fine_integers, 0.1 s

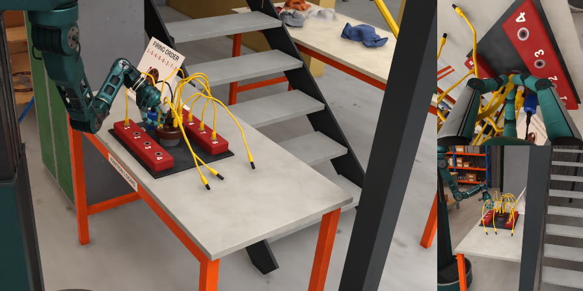R 386 316 1023, 37 10 -92, -72 66 -21, 10, tips 0 -11 151, 11 6 151, -13 7 151. Base. Camera 270 -1473 1952, 17 85 -50, 99 -16 6
38565,31601,102348,-11554,24977,-883,961,0,-1150,15063,1116,644,15108,-1294,747,15074,0,0,0

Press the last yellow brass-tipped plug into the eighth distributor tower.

38690,31670,102284,-11557,24950,-884,1705,0,1124,13585,-1750,-1036,12786,1667,-930,12781,-22,0,-2
